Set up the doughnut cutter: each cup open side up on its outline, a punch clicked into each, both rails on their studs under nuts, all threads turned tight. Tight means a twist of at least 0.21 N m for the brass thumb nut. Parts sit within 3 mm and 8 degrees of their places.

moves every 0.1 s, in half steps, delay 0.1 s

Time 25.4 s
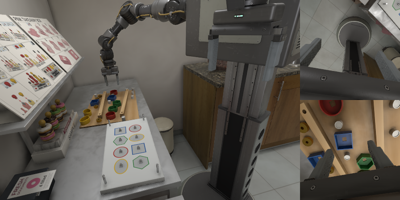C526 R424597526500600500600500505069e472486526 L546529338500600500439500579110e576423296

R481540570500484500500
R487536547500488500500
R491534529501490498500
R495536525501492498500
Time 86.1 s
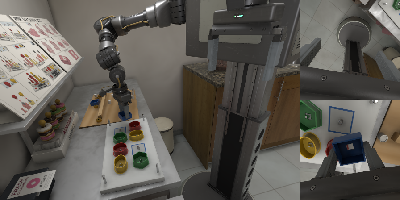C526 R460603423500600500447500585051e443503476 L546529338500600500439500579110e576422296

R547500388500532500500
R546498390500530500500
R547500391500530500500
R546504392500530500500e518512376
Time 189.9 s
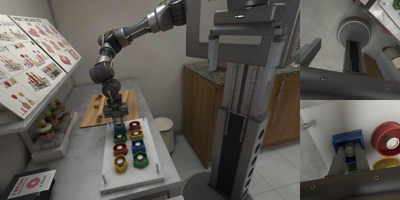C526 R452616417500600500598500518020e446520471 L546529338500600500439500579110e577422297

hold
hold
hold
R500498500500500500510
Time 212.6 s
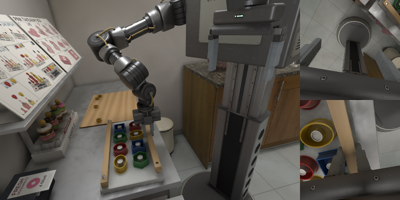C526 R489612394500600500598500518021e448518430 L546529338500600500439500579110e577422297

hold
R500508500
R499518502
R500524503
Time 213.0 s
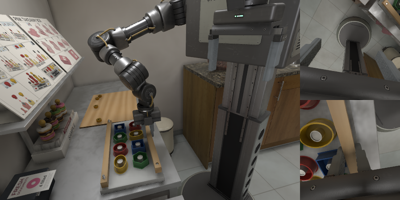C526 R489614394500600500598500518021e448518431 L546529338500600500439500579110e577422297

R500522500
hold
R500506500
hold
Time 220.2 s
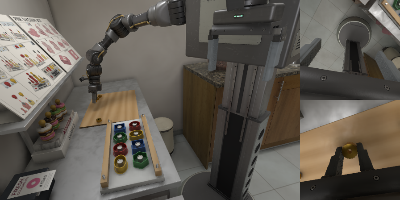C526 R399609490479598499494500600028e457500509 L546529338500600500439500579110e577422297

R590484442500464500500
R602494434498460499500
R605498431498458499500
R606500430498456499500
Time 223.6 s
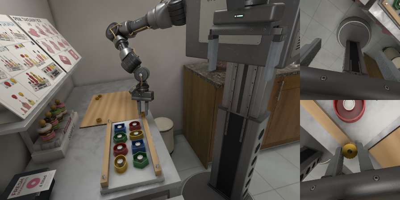C526 R481611437493598481406500534028e452511497 L546529338500600500439500579110e577422297

hold
hold
R501500498504500498500
R501500498507500498500
R501500498511500496500
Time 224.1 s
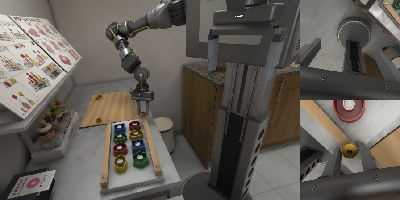C526 R481611437493598481406500534036e452511496 L546529338500600500439500579110e577422297

R500500500512500495500
R500500500515500494500
R499500502515500494500
R502500501514500496500e485504459
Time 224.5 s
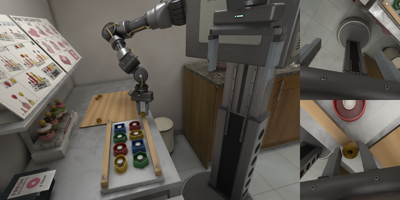C526 R481611437496599489406500534036e448510488 L546529338500600500439500579110e577422297

R500498500514500496500
R502500501511500496500
R498498499510496498500
R502500501507478498500
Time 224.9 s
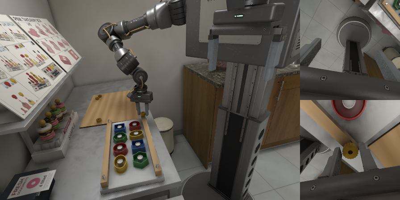C526 R481611437499600497406500534036e446510480 L546529338500600500439500579110e577422297

R500500500503456500500
R502500501500424500500
R500500500500398500500
R502500501500382500500
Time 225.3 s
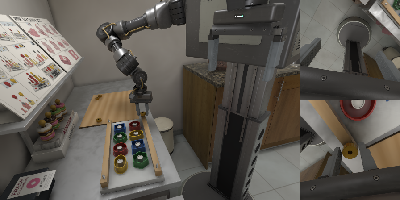C526 R481611437500600500400500509036e445511478 L546529338500600500439500579110e577422297

R500500500500380500500
R500500500500380500500
R500500500500384500500e500496494
R500500500500404500500
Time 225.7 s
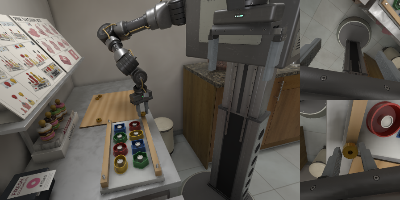C526 R481611437500600500423500436036e446511479 L546529338500600500439500579110e577422297

R500498500500428500500
R500500500500460500500
hold
R500500500
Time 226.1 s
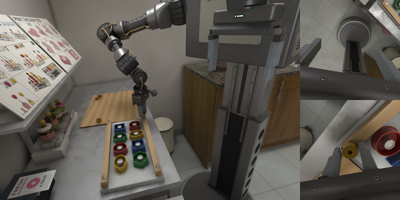C526 R481611437500600500465500406036e445511478 L546529338500600500439500579110e577422297

R500500500500500500487
hold
hold
hold
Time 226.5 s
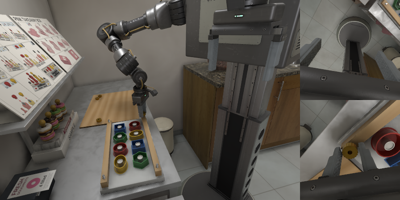C526 R481611437500600500467500406028e445511478 L546529338500600500439500579110e577422297

R503500500500506500500
R503500500500530500494
R503500500500558500500
R503500500500590500500
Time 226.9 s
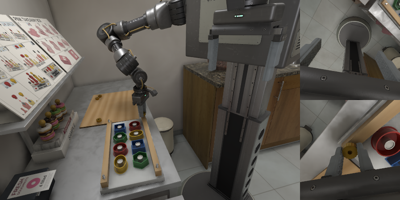C526 R481611437500600500461500408028e445511478 L546529338500600500439500579110e577422297

R503500500500610500500
R503500500500622500500e497498497
R501500498500620500500
R501500498500596500500
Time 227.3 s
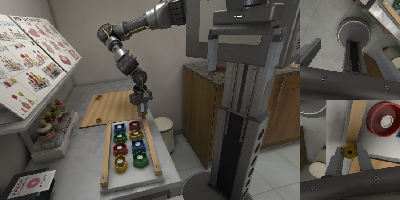C526 R481611437500600500412500452028e445511478 L546529338500600500439500579110e577422297

R501500498500568500500
R501500498498548499500
R501500498498542499500
R501500498500542500500
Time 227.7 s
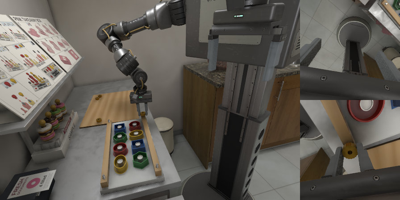C526 R481611438500600500400500502028e445511478 L546529338500600500439500579110e577422297

R500500500500546500500
R500500500500572500500e498496499
R500500500500600500500
R500500500500620500500
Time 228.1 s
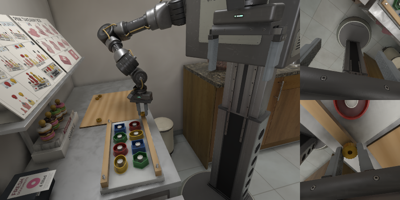C526 R481611438500600500407500535028e446511479 L546529338500600500439500579110e577422297

R500500500500626500500
R500500500500626500500e498498499
R500500500500626500500
R500500500500626500500
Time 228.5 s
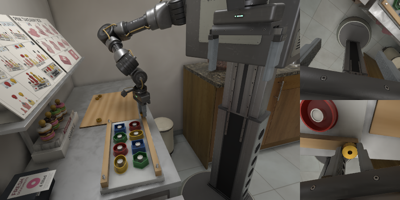C526 R481611437500600500460500592028e446512479 L546529338500600500439500579110e577422297

R500500500500626500500
R500500500500624500500e498498499
R500500500500624500500
R500500500500626500500
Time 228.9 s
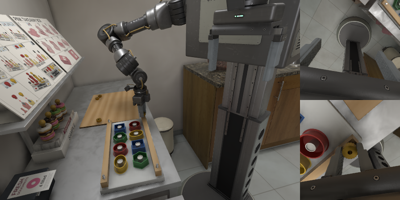C526 R481611437500600500541500591028e446512479 L546529338500600500439500579110e577422297

R500500500500620500500
R500500500500596500500
R500500500500568500500e498498499
R502500501500548500500
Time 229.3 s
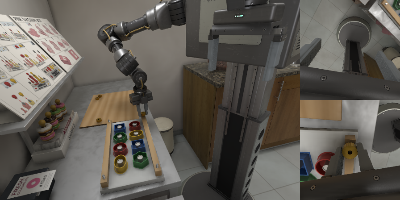C526 R481611437500600500593500537028e446512479 L546529338500600500439500579110e577422297

R502500501500542500500
R502498501500540500500
R502498501500546500500
R502500501500572500500
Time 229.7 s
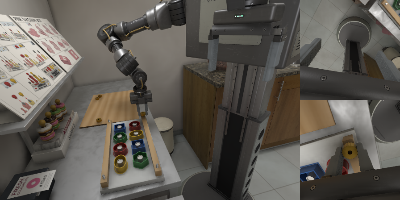C526 R481611437500600500600500508028e446512479 L546529338500600500439500579110e577422297

R502500501500602500500e501498496
R502500501500620500500
R502500501500622500500
R502500501500608500500
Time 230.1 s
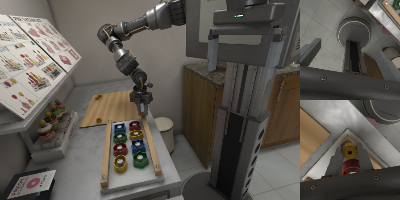C526 R481611437500600500587500451028e446512479 L546529338500600500439500579110e577422297

R502500501500588500500
R502498501500552500500
R502498501500522500500
hold
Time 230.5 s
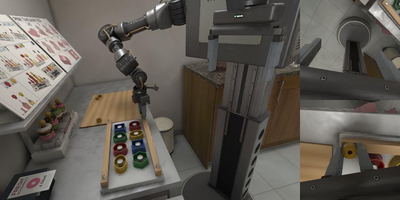C526 R481611437500600500545500411028e446512480 L546529338500600500439500579110e577422297

hold
R502498501500500500510
R502498501500500500508
hold
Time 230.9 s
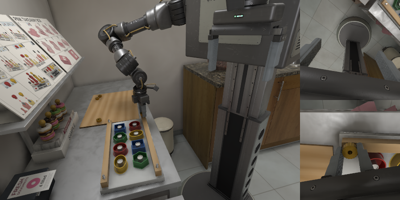C526 R481611437500600500543500410028e446513480 L546529338500600500439500579110e577422297

hold
R498500499500496500500
R500500497500474500500e498496490
R500500497500448500500
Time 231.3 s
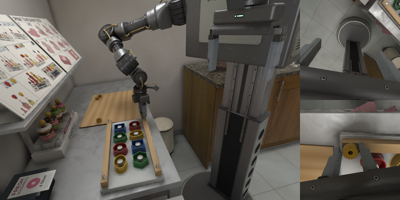C526 R481611438500600500543500410036e446512480 L546529338500600500439500579110e577422297

R500500500500418500500
R500500500500396500500
R502500501500382500500e500498494
R500500500500380500500
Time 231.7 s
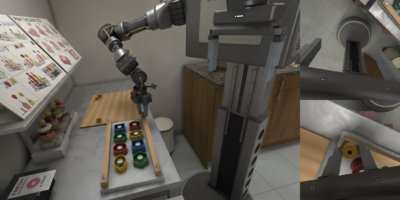C526 R481611437500600500580500440036e446512480 L546529338500600500439500579110e577422297

R500500500500380500500
R500500500500378500500
R500500500499380502500e500498497
R500500500499380502500
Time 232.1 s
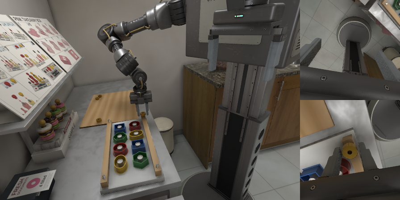C526 R481611437501600500599499515036e446512479 L546529338500600500439500579110e577422297

R500500500500380500500
R502500501500380500500
R500500500500380500500
R500500500500380500500e498496496
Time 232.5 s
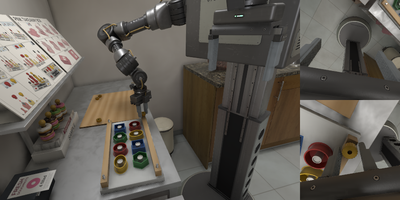C526 R481611437500600500558500581036e446512479 L546529338500600500439500579110e577422297

R500500500500378500500
R500498500499380502500
R500500500499380502500
R500500500500380500500e498498496
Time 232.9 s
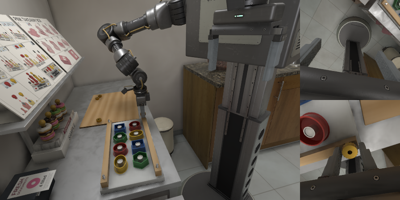C526 R481611437500600500483500599036e446512479 L546529338500600500439500579110e577422297

R500500500500380500500
R500498500500378500500
R500498500500380500500
R500500500500380500500e498496496
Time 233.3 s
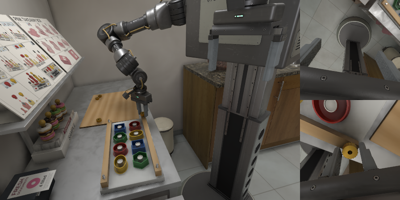C526 R481611437500600500418500557036e446511479 L546529338500600500439500579110e577422297

R500500500500380500500
R500500500500380500500
R502500501500380500500
R502500501500382500500e500498497
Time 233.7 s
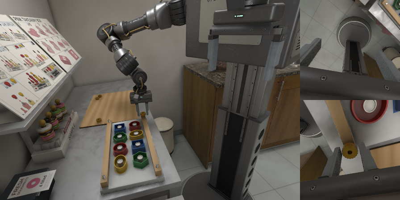C526 R481611437500600500402500482036e445511478 L546529338500600500439500579110e577422297

R500500500500398500500
R500500497500422500500
R501500498500454500500
R500500500500480500500
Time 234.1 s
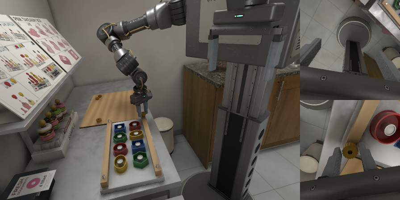C526 R481611437500600500435500424036e445511478 L546529338500600500439500579110e577422297

hold
R502500501500500500487
hold
hold
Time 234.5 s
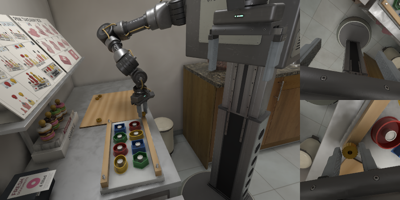C526 R481611437500600500442500418036e445511478 L546529338500600500439500579110e577422297

hold
R500500500500504500500
R500500500500524500500
R500500500500552500500
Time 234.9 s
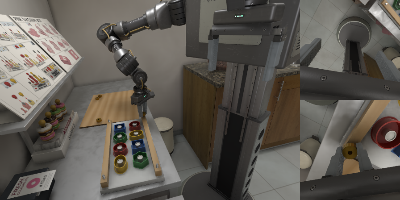C526 R481611437500600500442500419026e445511478 L546529338500600500439500579110e577422297

R500500500500582500500
R500500500500604500500e500500500
R500500500500616500500
R502500501500620500500
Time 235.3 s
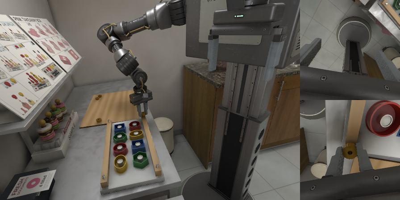C526 R481611437500600500411500454026e445512478 L546529338500600500439500579110e577422297

R502500501500618500500e500500500
R502500501500620500500
R502500501500620500500
R502500501500622500500e500500500
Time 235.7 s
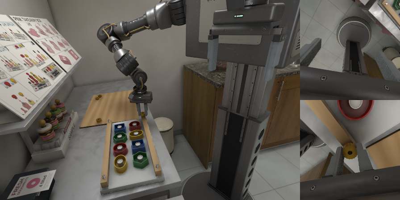C526 R481611437500600500405500530026e445511478 L546529338500600500439500579110e577422297

R502500501500620500500
R502500501500620500500
R502500501500620500500e500500500
R502500501500620500500
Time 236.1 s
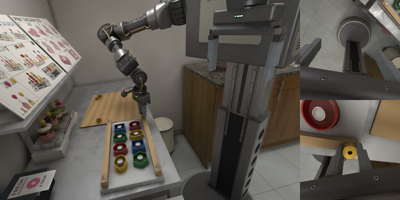C526 R481611437500600500455500589026e446512479 L546529338500600500439500579110e577422297

R503500500500620500500
R503500500500620500500e498500499
R503500500500620500500
R503500500500622500500
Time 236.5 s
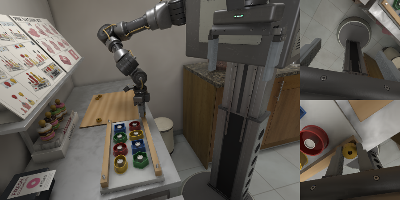C526 R481611437500600500531500595026e446512479 L546529338500600500439500579110e577422297

R503500500500620500500
R503500500500620500500e499500502
R501500498500620500500
R501500498500620500500
